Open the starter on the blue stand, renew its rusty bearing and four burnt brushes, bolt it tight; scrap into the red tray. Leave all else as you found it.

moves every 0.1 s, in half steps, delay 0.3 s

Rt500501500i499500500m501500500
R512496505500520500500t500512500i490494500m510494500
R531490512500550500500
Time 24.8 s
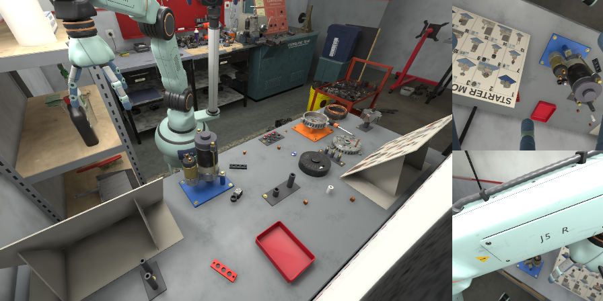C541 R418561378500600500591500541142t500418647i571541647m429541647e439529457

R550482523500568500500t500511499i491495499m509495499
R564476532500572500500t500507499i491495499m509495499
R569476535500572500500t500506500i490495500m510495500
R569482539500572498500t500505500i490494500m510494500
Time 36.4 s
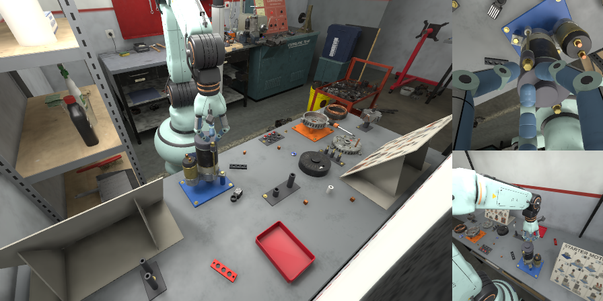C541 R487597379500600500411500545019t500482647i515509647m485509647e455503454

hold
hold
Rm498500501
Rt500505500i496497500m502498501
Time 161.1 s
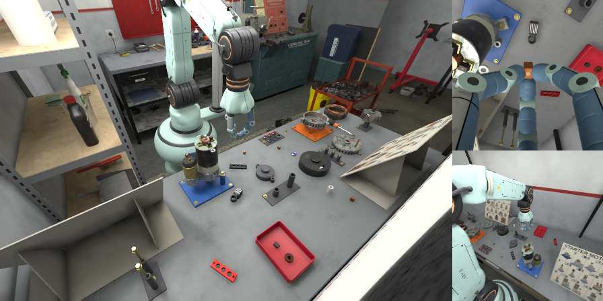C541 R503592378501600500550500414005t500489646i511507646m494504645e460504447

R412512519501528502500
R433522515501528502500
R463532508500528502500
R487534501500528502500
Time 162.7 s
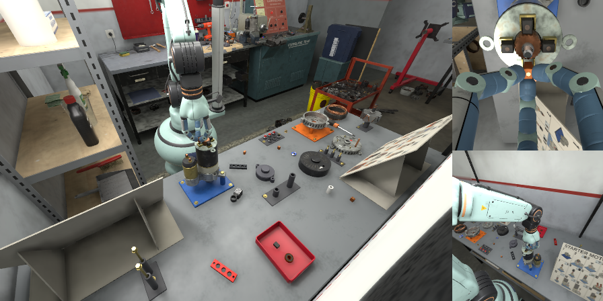C541 R474602386500600500506500400006t500488646i512507646m493504646e453503462

R498512500
R500508500
hold
hold
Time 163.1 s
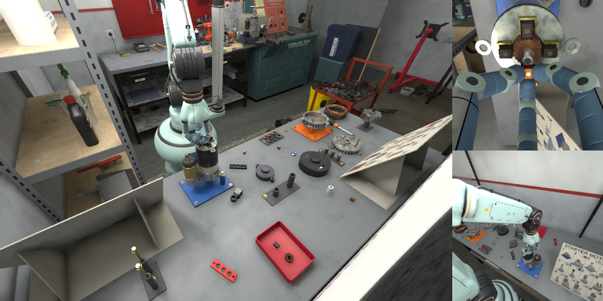C541 R474605385500600500506500400006t500488646i512507646m493504646e454503460

R500500500t500504498i496495497
R500498500t500501499i499498499
Rt500499500i501500500m499501500
R500496500t500497500i503502500m497502500
R500486500t500496500i504502500m495503500
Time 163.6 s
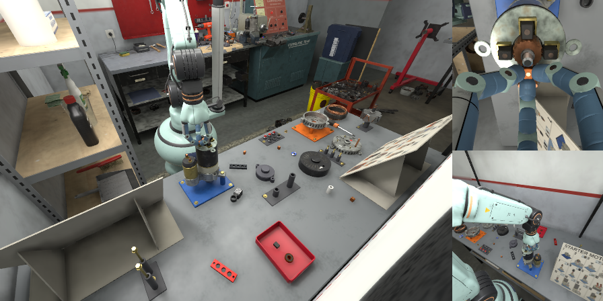C541 R474606385500600500506500400006t500488646i511507646m493504646e454503460

R500476500
R502466499i501501500m494503500
R509462498500504500500t500499500
R524474495500528500500m496502501
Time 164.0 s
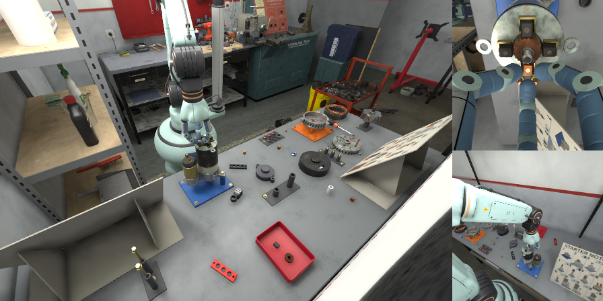C541 R474604385500600500506500400013t500485646i515509646m490506646e453503460

R537490492500554500500t500499500
R539508493502564500500
R532520493500560500500
R519530496500538500500
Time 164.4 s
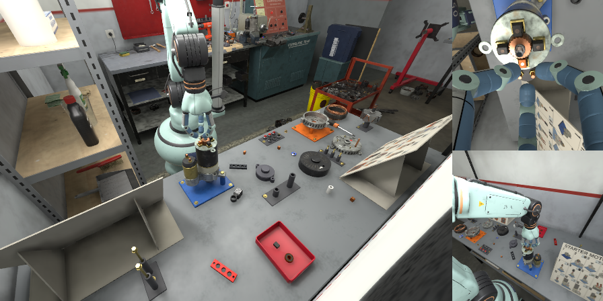C541 R478597385500600500491500400018t500483646i515509646m485508646e453503462

R506534501
R500530500
R500520500
R500510500
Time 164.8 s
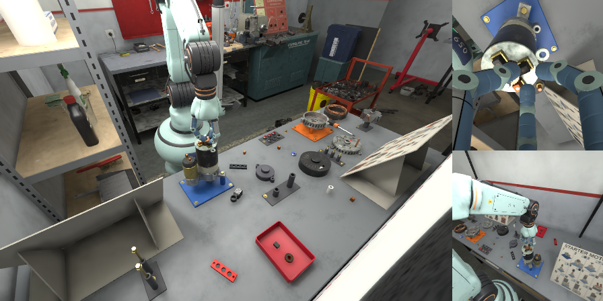C541 R484602384499600501457500410019t500483646i515509646m485509647e454503457

hold
hold
Rt500504500i497498500m504498500
hold
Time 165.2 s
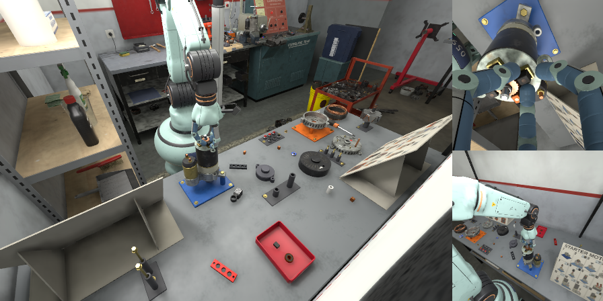C541 R484606384500600500457500410019t500482646i515509646m485509647e455503455

Rm505498500
Rt500504501i497498501m505497500
Rt500499501i497498501m500499500
Rt500499500i496497500
Ri495497499
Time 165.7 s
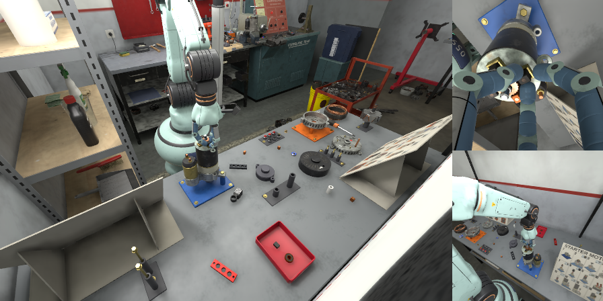C541 R484606384500600500457500410012t500486646i512508646m488507647e455503455

Ri495497499m500500499
Ri496497500
Ri496498500
Rt500504499i497498498m505497498
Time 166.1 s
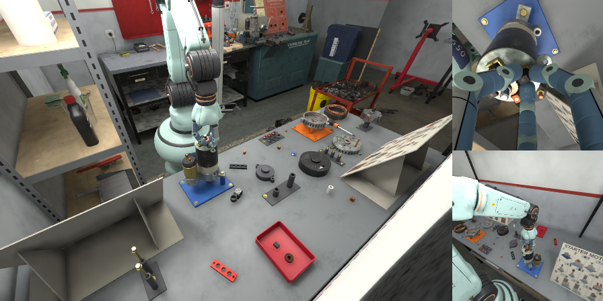C541 R484606384500600500457500410010t500485647i508505647m488507647e455503455

Rt500504498i497498497
Rt500504498i497498497m506497497
R500496502t500504498i496498497m506497497
R500492500t500505498i495497497m507496497
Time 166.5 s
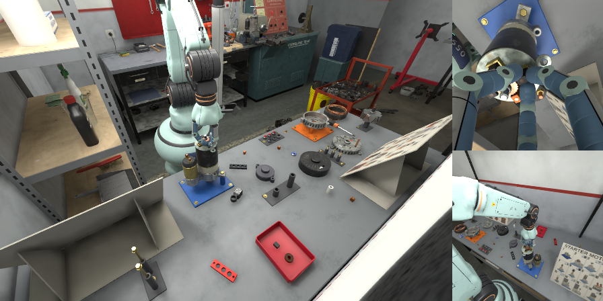C541 R484606384500600500457500410006t500486647i506503647m489507646e455503455

R500488500i494497497m506495497
R500484500
R500480500
R500480500
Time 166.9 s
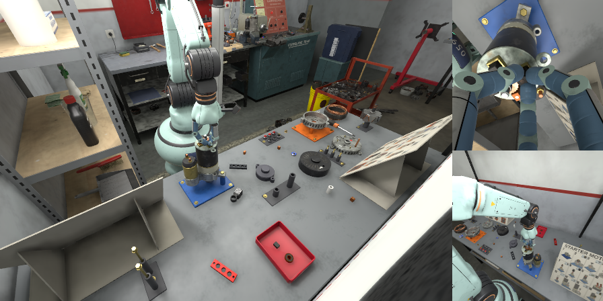C541 R484605384500600500457500410005t500487646i506503646m490507646e455503455

R500486500
hold
R500500500
hold
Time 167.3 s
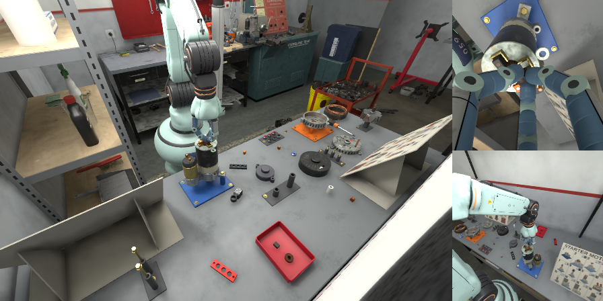C541 R484601384500600500457500410005t500487646i505503646m490506646e454503457

R500498500
R503480497
R511464488
R534464467
R556474445i496498498m507496497
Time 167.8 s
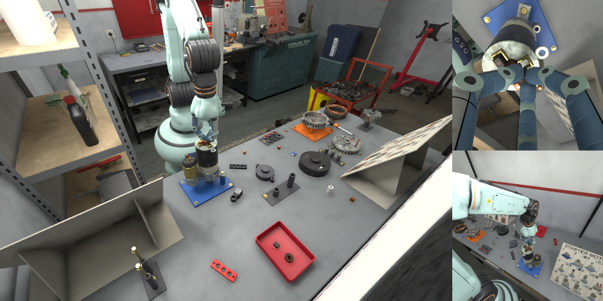C541 R484600384500600500457500410005t500487646i505503646m490506646e454503457

R569488432t500505498i495497497m507496496
R574502429t500506497m508495495
R569528434t500507497i493496496m509494495
R563552439
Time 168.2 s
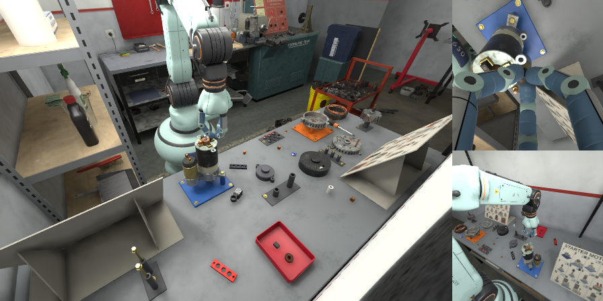C541 R492593375499600500457500410005t500487646i505503646m490506646e456503451

R561564442
R561566442
R561566442
R559566442
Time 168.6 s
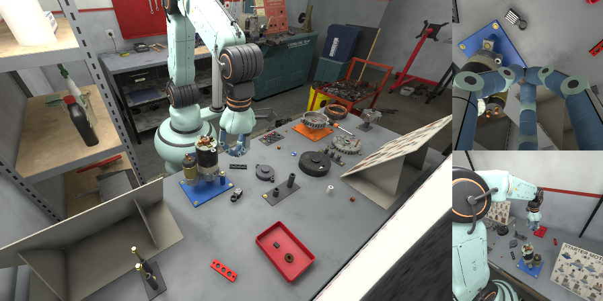C541 R507600360499600501457501410004t500487646i505503646m490506646e467508434

R559566442
R561566442
R559568442
R558570444
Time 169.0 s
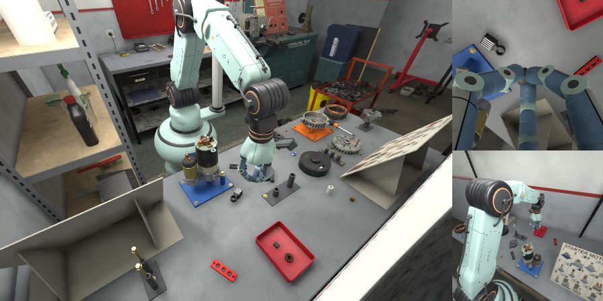C541 R520614347499600501457501410004t500487646i505503646m491506646e478518418

R553576449
R545582455
R534592467
R521596478
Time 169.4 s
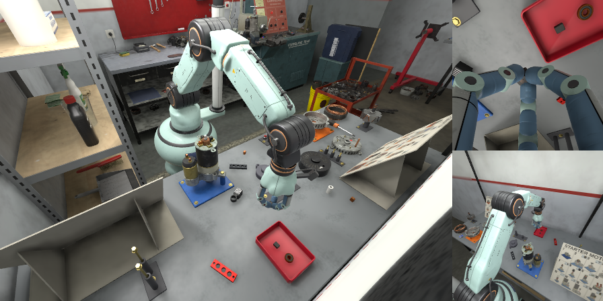C541 R533629335499600501457501410004t500487646i505503646m491506646e489533403

R509586490
R503572497
R500550500t501507497i493497496m509493495
R500532502
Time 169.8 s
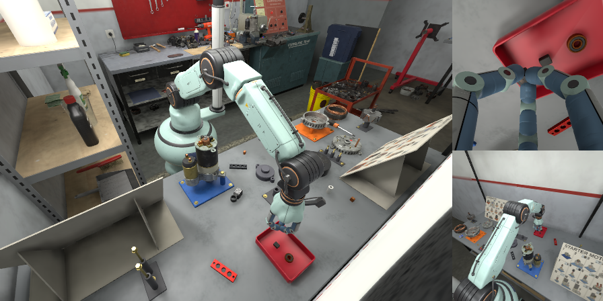C541 R540649328499600501457501410004t500487646i505503646m491506646e496548394

R500514502
R500504500t501505498i496499498m506494496
Rt501505498
Rt501505498
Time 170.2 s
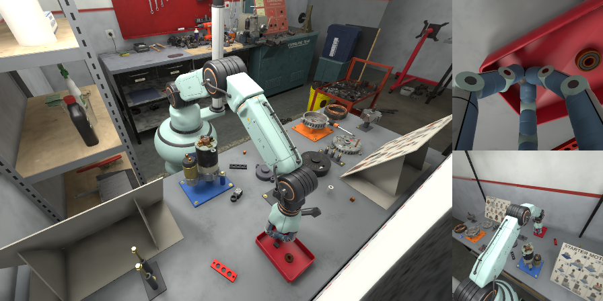C541 R540659328500600501457500410004t500487646i505503646m491506646e498554391

Rt501504498i497499498m504496497
R500498500t500501499i499500499m502499499
Rt500499500i501500500m499501500
R500498500t500497500i503502500m497501500
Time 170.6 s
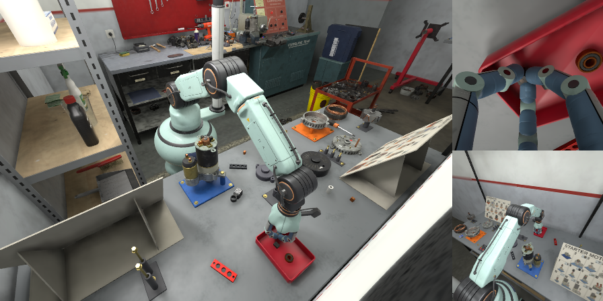C541 R540659328500600500457500410005t500487646i506503646m490506646e498554391

R500494500t500495500i504503500m496502500
R500474500t500494500i509505500m495502500
R500454502t500498500
R498432508i506503501
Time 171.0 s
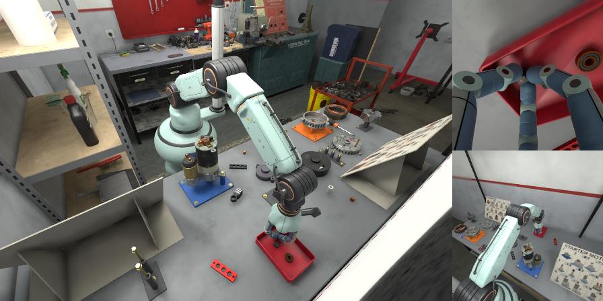C541 R540659328500600500457500410009t500484647i507504646m488507646e498554391

R496420518i503502501
R491430547500490500500
R486446577500478500500
R482470594500472500500
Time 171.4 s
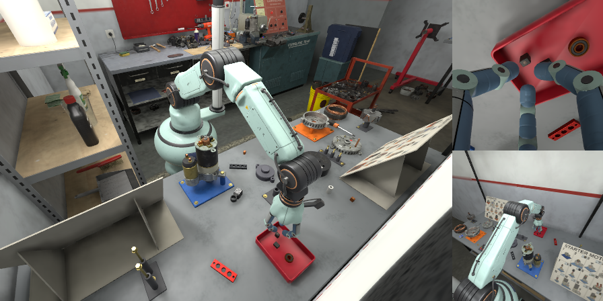C541 R539647329500600500457500410020t500481646i515508646m484509647e496549394

R479488600500472500500
R480498602502474500500
R480500604502474500500
R480500606502472500500
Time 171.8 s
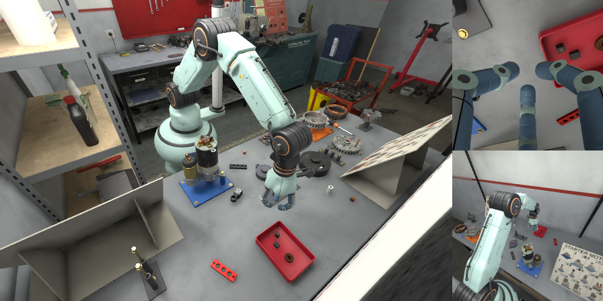C541 R536637347500600499472499404021t500482646i516509647m484509647e492533405

R480498604501472502500
R480500602501474502500
R482500603502474500500
R480500604502472500500
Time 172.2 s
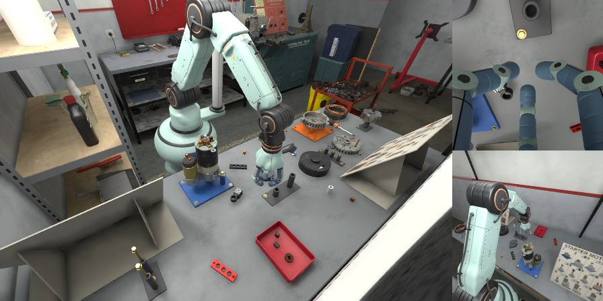C541 R532637370500600499493499400021t500482646i516509647m484509647e487521418

R480500602502472500500
R480500602502474500500
R480500602502474500500
R480500604502474500500
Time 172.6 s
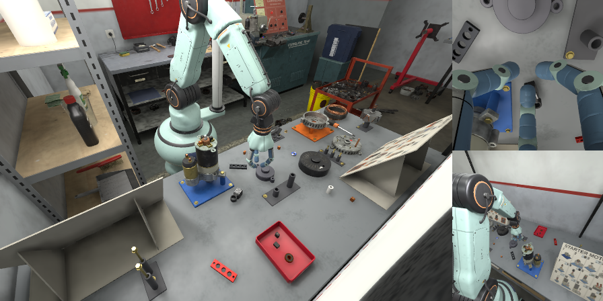C541 R528637393500600499514499401021t500482646i516509647m484509647e482513431

R480502604502474500500
R480510602502472500500
R484520597502474499500
R488540571502484500500
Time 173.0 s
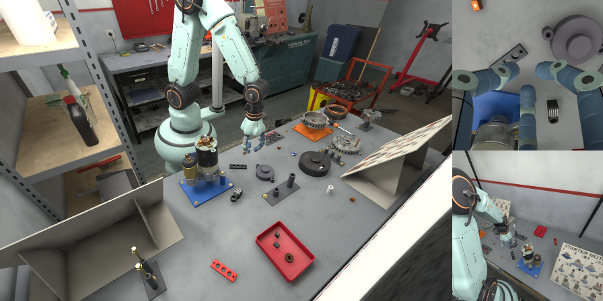C541 R524637416500600499533499406021t500482646i516509647m484509647e476508441

R492556541502496500500
R500556518
R501544506
R500522500
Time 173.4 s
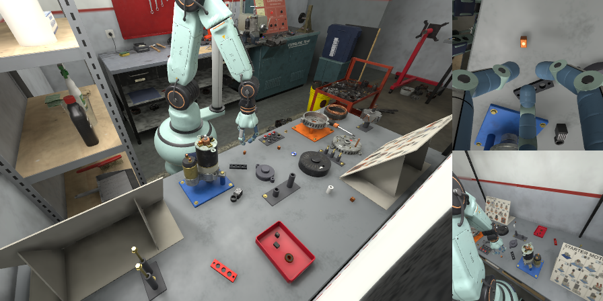C541 R520644434500600499547500412021t500482646i516509647m484509647e475507446

R500506500
hold
R500500500
R500502500
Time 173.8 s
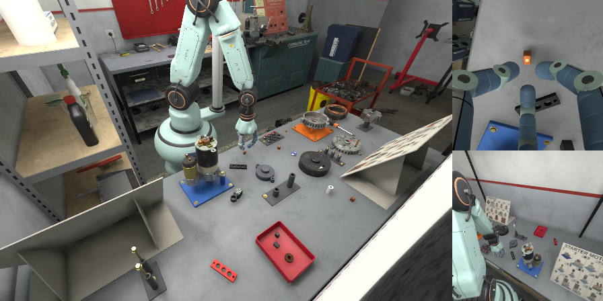C541 R520652435500600500547500412021t500482646i516509647m484509647e484510444

R500514500
R500526498
R500534498
R500534498
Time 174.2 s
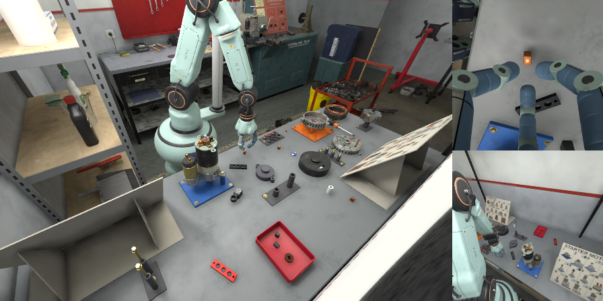C541 R520652435500600500547500412021t500482646i516509647m484509647e484511444

R500524500
R500516500
R498508500
hold
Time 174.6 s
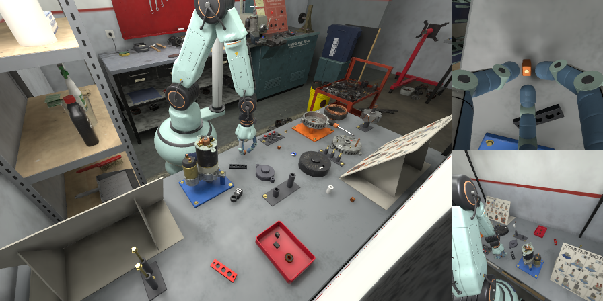C541 R520659435500600500547500412021t500482646i516509647m484509647e491514441

R500500500
hold
Rt500505500i496497500m504497500
hold
Rt500505500i495497500m504497500
Rt500505500i495497500m505498500
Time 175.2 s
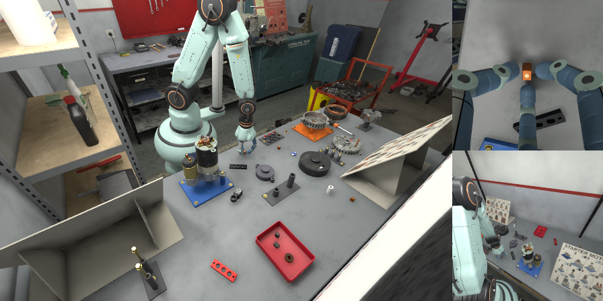C541 R520661435500600500547500412021t500482646i516509647m484509647e493515440

Rt500499500i499500500m505498500
Rt500499500m505498500
Rm505497500
Rm505497500
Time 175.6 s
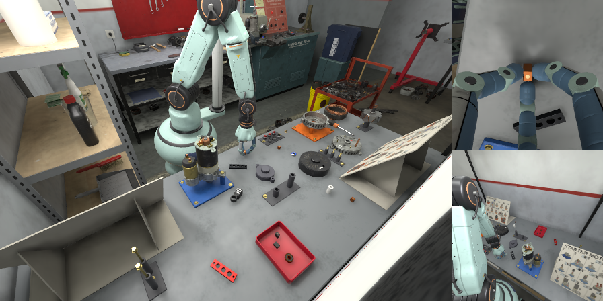C541 R520661435500600500547500412011t500487647i512507647m488506647e493515440

Rt500503499i496497498m503498498
Rt500506498i492495496m505497496
hold
R500496500
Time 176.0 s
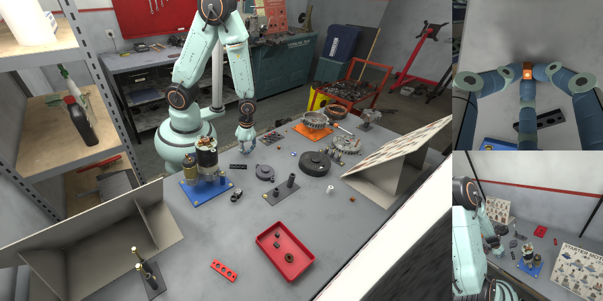C541 R520661435500600500547500412008t500485647i512507647m493504647e493515440

R500490500t500505498
R500484500
R500478500i494495497
R500472500
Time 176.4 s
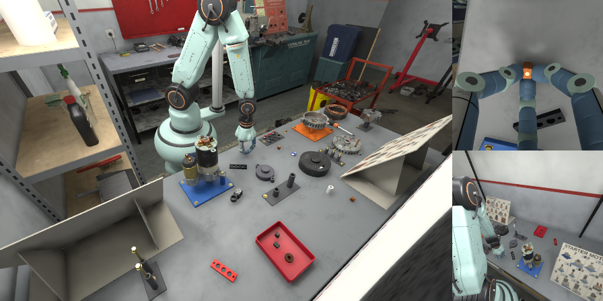C541 R520660435500600500547500412005t500487647i510507647m495503646e493515440

R500470500m504498498
R500482500t500505497i493495496
R500494500
hold
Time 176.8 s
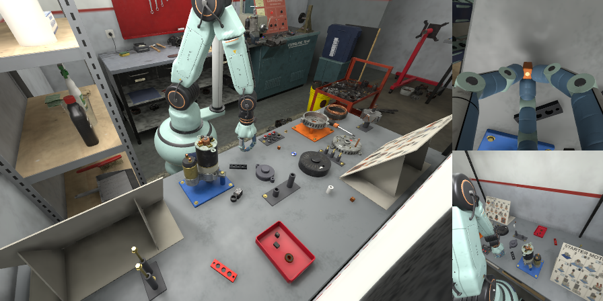C541 R520655435500600500547500412005t500487647i510507647m495503646e488512442

hold
R500478500500488500500
R500454500500474500500
R495434495500470500500
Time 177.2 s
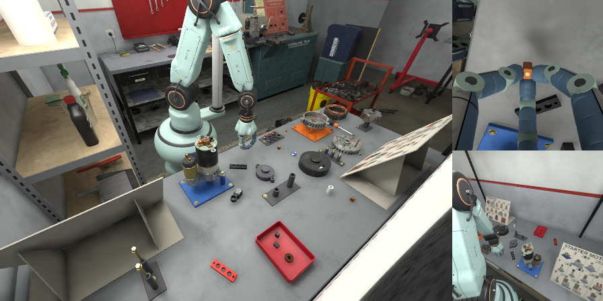C541 R520653435500600500547500412005t500487646i510507647m494503646e485511443

R491422486500472500500
R483412476500472500500
R475410466501470502500t500506498i492493496m506497497
R471412458501470502500t500507497i492493495
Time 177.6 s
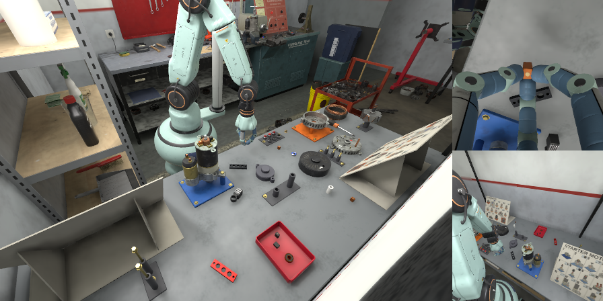C541 R520644434500600500560500420005t500487646i510507647m494503646e476507446

R470416454500472502500
R468416452500472502500
R467420449500472502500
R465420447500472502500
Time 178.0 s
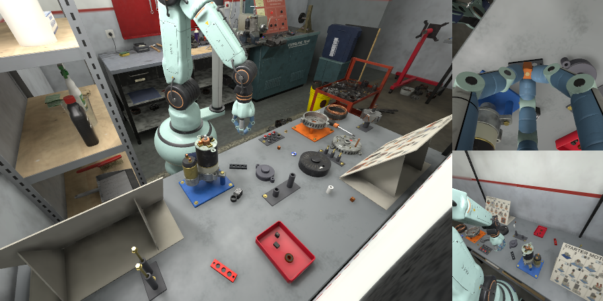C541 R515625428500600501576500435004t500487646i509507647m495503646e456503453

R465422447500472502500
R465422447500470502500
R464428444500472502500
R454456432500472502500
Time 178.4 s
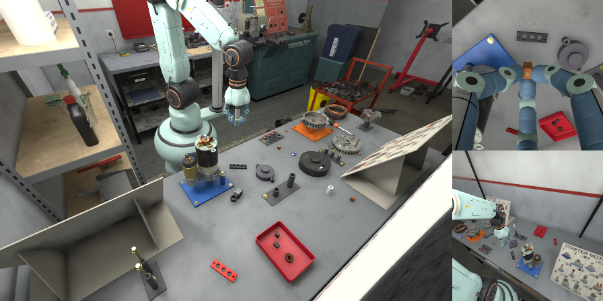C541 R507606417500600501588500453004t500487646i509507647m495503646e445503461

R447484420500470502500
R444500413500470502500
R444506415500472502500
R449516427500472502500
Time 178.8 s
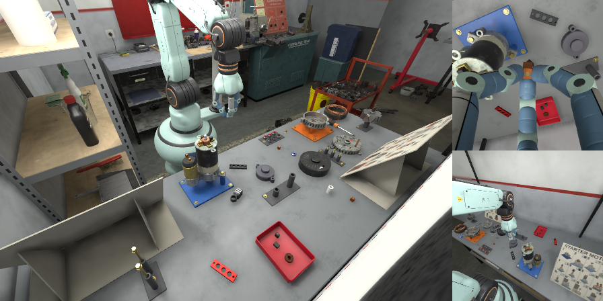C541 R499592404500600501596500473004t500487646i509507647m495503646e444503466

R462526442498472501500
R479534466498472501500
R493536488500472500500
R498524500500482500500
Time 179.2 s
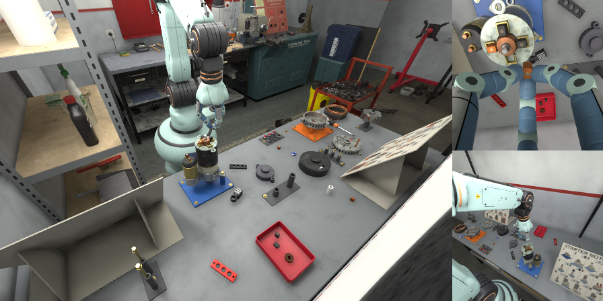C541 R487593388500600502600500495004t500487646i509507647m495503646e452503461

R500510500t499507497i492493495m505498498
hold
hold
R500508500
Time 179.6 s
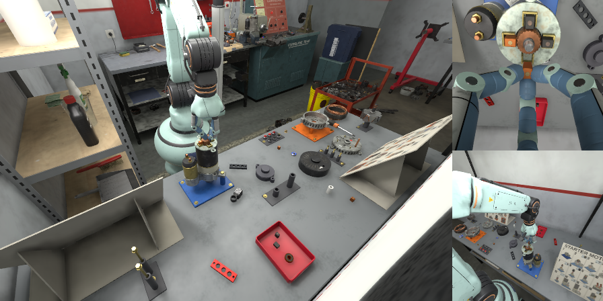C541 R484599383500600502599500514004t500487646i509507647m495503646e454503456

R500516502498502501500
R500518502
R500516502500500500500
R500514502
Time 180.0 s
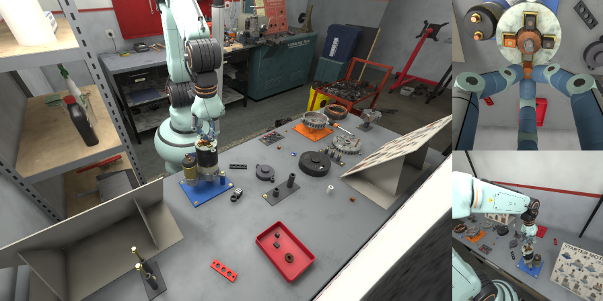C541 R484600383499600502599500514004t500487646i509507647m495503646e454503456

R498512500
R500512500
R500514498
hold
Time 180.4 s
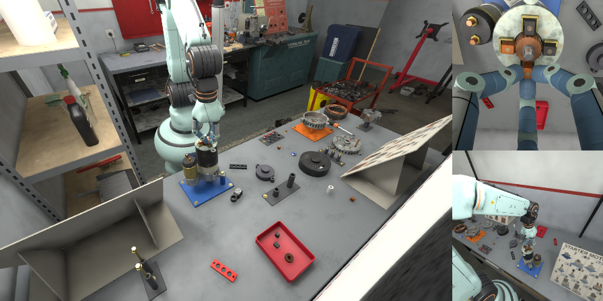C541 R484604384499600501599501513004t500487646i509507647m495503646e455503455

hold
R500502500t499505498i494494497m504499498
R500500500t500502499i498498499m501500499
Rt500499500i501501500m499501500
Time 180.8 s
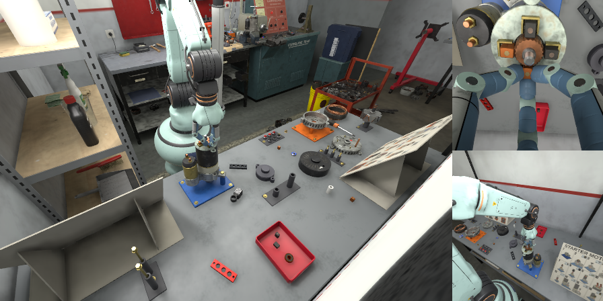C541 R484606383499600501599501513004t500487646i509507646m495503646e455503454

R500498500t500497500i503502500m497502500
R500488500t500495500i505503500m496503500
R500476502t500494499i506502499m491505500
R500466502t500497500i504501500
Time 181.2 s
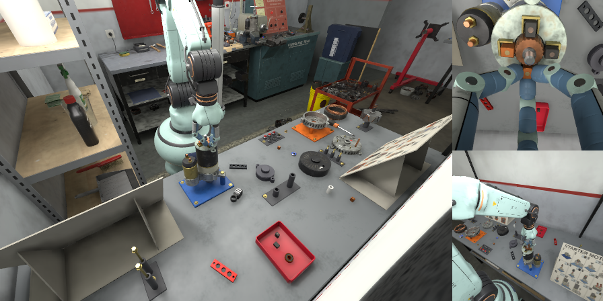C541 R484606383499600501599501513006t500486647i510507647m494504646e455503454

R503460507500506500500t500499500i502500500
R503472521500532500500t500501500
R506490536498560500500t500501500
R505506540498574500500
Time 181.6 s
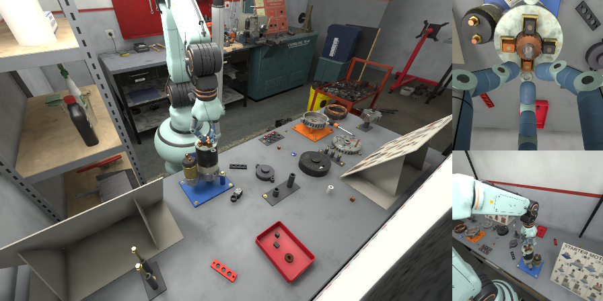C541 R484601384499600501599501513019t500481646i515509646m487508646e454503456

R505518532499570498500
R502530517499544498500
R501536506
R500530500
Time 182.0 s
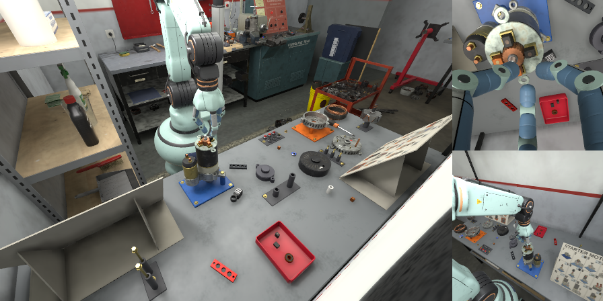C541 R485598390499600500597501476020t500482646i516509646m485509646e451503463

R500520500
R500510500
hold
hold
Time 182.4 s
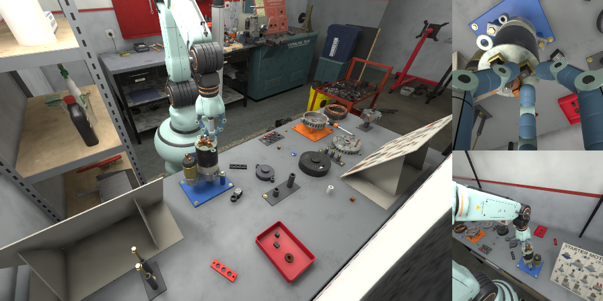C541 R485605392500600499590500457020t500482646i516509646m485509646e451503462

Rt500505500i496498500m504498500
hold
Rt500505500i496498500m504498500
Rt500506500i496497500m504498500
Rt500504500i496497500m504498500
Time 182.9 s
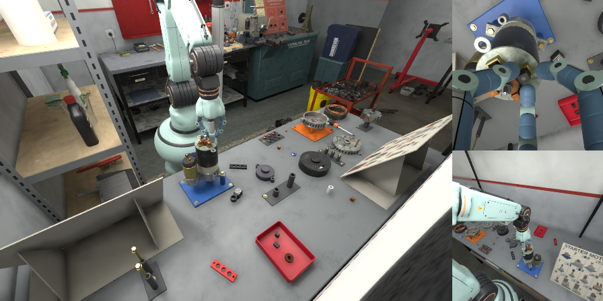C541 R485606392500600499590500457019t500482647i515509646m485509646e451503462

Rt500500499i496497500m500499500
Ri496497500
Rt500504498i499499499m502498498
Rt500508497i496498497m507496496
